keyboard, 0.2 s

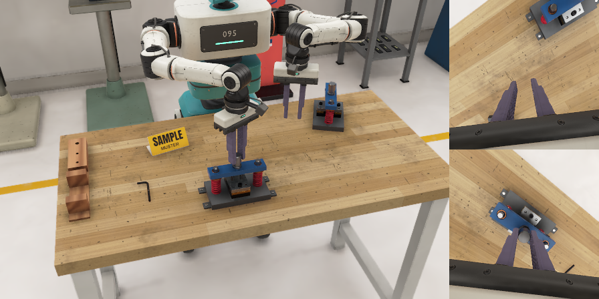R 23 838 1095, 0 100 0, -74 0 -67, 25. L 201 790 1252, 0 100 0, -99 0 14, 31. Base. Camera 976, -1 59 80, 100 1 0

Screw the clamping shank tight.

R> e17 x25
